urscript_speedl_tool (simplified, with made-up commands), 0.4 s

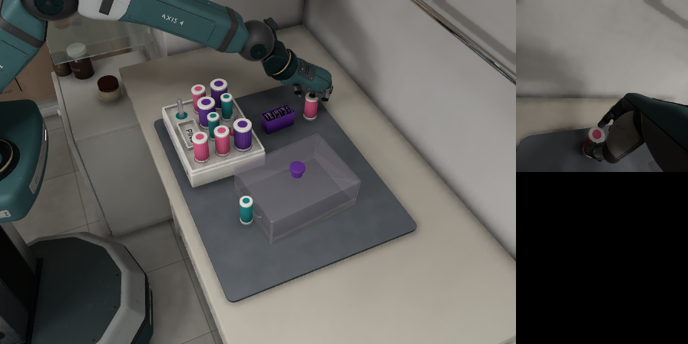R 132 698 836, 10 92 38, 97 0 -25, 18, tips 15 23 124, 15 69 126, 6 43 74. Base. Camera 773, 1 76 65, 100 -1 0

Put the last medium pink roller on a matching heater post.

speedl(in_tool([-0.004, 0.001, 0.007, 0.01, -0.02, -0.02]), a=5)
rq_move(253)
set_thumb([0.000, 0.008, 0.000])
set_index([0.001, -0.013, -0.003])
set_middle([0.000, 0.000, 0.000])
set_base([0.000, 0.000, 0.000])
